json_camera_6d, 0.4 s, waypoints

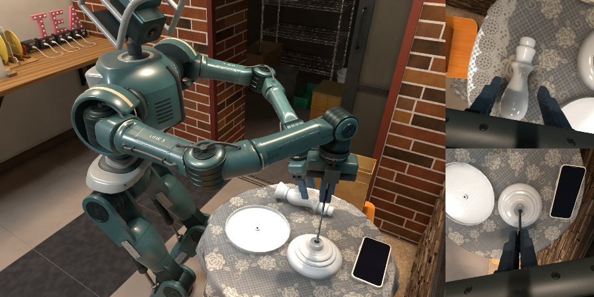R 255 120 890, 1 84 55, 98 9 -16, 5. L 275 132 1146, 28 88 38, -51 47 -72, 58. Base. Camera 1562, -1 -84 -54
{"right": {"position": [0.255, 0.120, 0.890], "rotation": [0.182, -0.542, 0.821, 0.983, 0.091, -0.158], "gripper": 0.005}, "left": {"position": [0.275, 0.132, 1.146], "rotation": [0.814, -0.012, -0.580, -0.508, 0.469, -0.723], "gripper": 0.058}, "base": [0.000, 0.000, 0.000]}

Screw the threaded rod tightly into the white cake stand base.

{"right": {"position": [0.255, 0.121, 0.891], "rotation": [0.883, -0.262, 0.389, 0.469, 0.474, -0.745], "gripper": 0.000}, "left": {"position": [0.275, 0.132, 1.146], "rotation": [0.814, -0.011, -0.580, -0.508, 0.469, -0.722], "gripper": 0.058}, "base": [0.000, 0.000, 0.000]}
